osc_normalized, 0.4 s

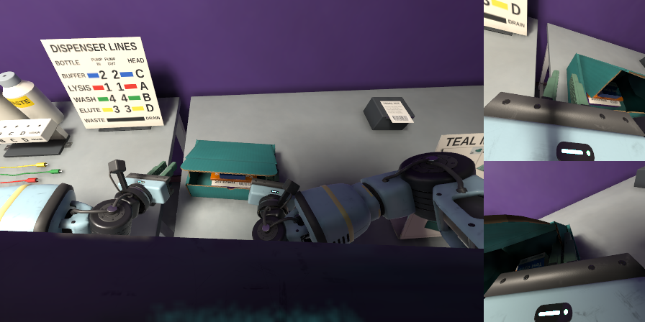R 457 -71 115, 98 -7 -20, -9 -99 -11, 2. L 448 221 111, 90 -19 -40, -15 -98 14, 22. Base. Head 2 56. Camera 146 3 592, 56 2 -83, 4 -100 0

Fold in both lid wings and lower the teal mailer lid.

[0.000, 0.000, 0.000, 0.000, 0.000, 0.000, 1.00, 0.276, 0.006, 0.096, -0.020, 0.283, -0.347, 0.52, 0.000, 0.000, 0.000, 0.000, 0.000]
